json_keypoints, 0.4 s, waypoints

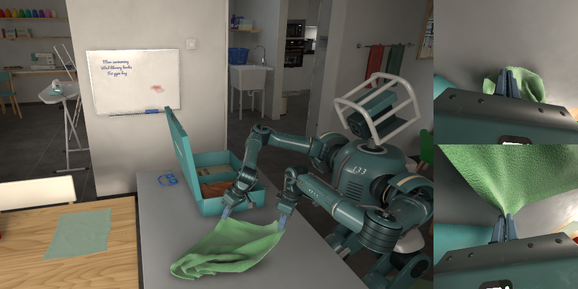R 553 -135 830, 34 -20 -92, 78 61 15, 4. L 406 61 890, 13 -11 -99, 68 74 0, 3. Base. Camera 857 884 1550, -24 -90 -36, -97 26 0
{"right": {"points": [512.3, -110.9, 940.8, 543.3, -142.1, 828.5, 561.9, -127.6, 832.1]}, "left": {"points": [390.7, 74.0, 1008.6, 413.4, 69.2, 890.3, 398.0, 52.5, 890.2]}, "base": [0.0, 0.0, 0.000]}

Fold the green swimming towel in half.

{"right": {"points": [502.9, -98.9, 1002.8, 518.8, -128.9, 887.2, 538.0, -118.3, 889.2]}, "left": {"points": [401.9, 109.6, 1042.7, 424.6, 96.6, 925.0, 407.0, 84.4, 924.9]}, "base": [0.0, -0.2, 0.000]}
